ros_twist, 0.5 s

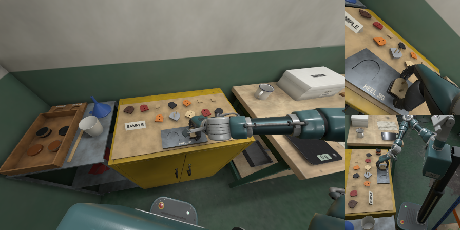R 447 -35 48, 1 1 -100, 92 40 1, 60, tips 16 11 125, 24 85 126, 6 86 125, -10 42 58, -22 41 52. Base. Head 12 51. Camera 128 12 558, 62 13 -78, 20 -98 0

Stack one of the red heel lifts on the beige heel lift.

twist: {linear: {x: 0.002, y: -0.001, z: 0.051}, angular: {x: 0.00, y: 0.00, z: 0.00}}
gripper: {position: 0.062}
thumb: {thumb_x: 0.000, thumb_y: 0.000, thumb_z: 0.000}
index: {index_x: 0.000, index_y: -0.003, index_z: 0.000}
middle: {middle_x: 0.000, middle_y: -0.005, middle_z: 0.000}
ring: {ring_x: 0.000, ring_y: -0.002, ring_z: 0.009}
little: {little_x: 0.000, little_y: -0.003, little_z: 0.009}
cmd_vel: {linear: {x: 0.000, y: 0.000}, angular: {z: 0.000}}
head: {pan: 0.00, tilt: 0.00}
